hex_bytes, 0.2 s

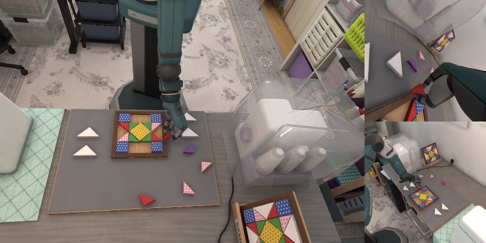R 54 710 401, -28 93 -24, 64 -1 -77, 9, tips 15 29 124, 16 61 125, 6 44 69. Base. Camera 782, 12 83 54, 99 -14 0

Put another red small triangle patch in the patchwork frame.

7BD59581884280B88EFFF800800800800800800800800800800800800
